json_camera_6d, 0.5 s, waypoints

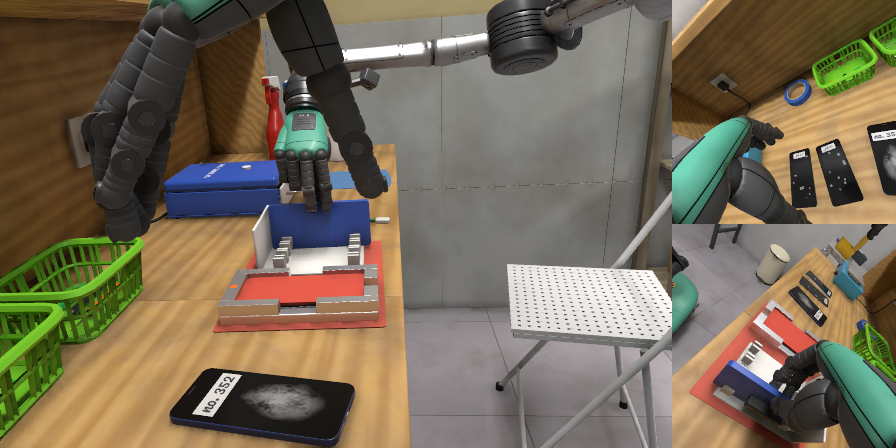R -26 -32 787, 7 94 32, -4 32 -95, 1, tips 16 39 124, 27 55 125, 6 55 125, -10 40 61, -21 40 55. L -40 -18 266, 7 94 34, 98 -13 14, 96, tips 15 12 123, 21 -106 124, 4 -106 125, -13 -107 122, -28 -104 102. Base. Camera 312, -7 -94 -34
{"right": {"position": [-0.026, -0.032, 0.787], "rotation": [0.997, -0.050, -0.057, -0.038, 0.324, -0.945], "gripper": 0.001, "thumb": [0.016, 0.039, 0.124], "index": [0.027, 0.055, 0.125], "middle": [0.006, 0.055, 0.125], "ring": [-0.010, 0.040, 0.061], "little": [-0.021, 0.040, 0.055]}, "left": {"position": [-0.040, -0.018, 0.266], "rotation": [-0.178, -0.320, 0.930, 0.981, -0.126, 0.145], "gripper": 0.096, "thumb": [0.015, 0.012, 0.123], "index": [0.021, -0.106, 0.124], "middle": [0.004, -0.106, 0.125], "ring": [-0.013, -0.107, 0.122], "little": [-0.028, -0.104, 0.102]}, "base": [0.000, 0.000, 0.000]}

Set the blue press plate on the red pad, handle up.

{"right": {"position": [-0.027, -0.060, 0.769], "rotation": [0.997, -0.050, -0.052, -0.032, 0.334, -0.942], "gripper": 0.000, "thumb": [0.020, 0.076, 0.102], "index": [0.020, 0.037, 0.116], "middle": [0.005, 0.037, 0.114], "ring": [-0.010, 0.042, 0.057], "little": [-0.021, 0.041, 0.052]}, "left": {"position": [-0.040, -0.018, 0.266], "rotation": [-0.178, -0.321, 0.930, 0.981, -0.126, 0.145], "gripper": 0.096, "thumb": [0.015, 0.012, 0.123], "index": [0.021, -0.106, 0.124], "middle": [0.004, -0.106, 0.125], "ring": [-0.013, -0.107, 0.122], "little": [-0.028, -0.104, 0.102]}, "base": [0.000, 0.000, 0.000]}
